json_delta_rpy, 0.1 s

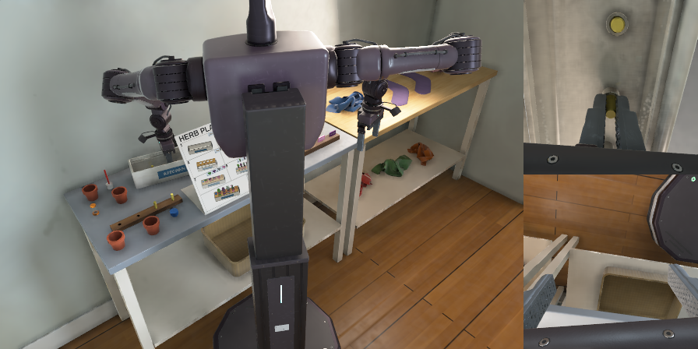R 277 -400 197, 0 0 -100, -70 72 0, 110. L 513 349 38, 0 0 -100, 96 26 0, 9. Base. Camera -922 118 985, 80 -8 -59, -13 -99 -4

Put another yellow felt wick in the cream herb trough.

{"left": {"position": {"x": 0.2, "y": 0.0, "z": 0.4}, "grip": 0.20}}
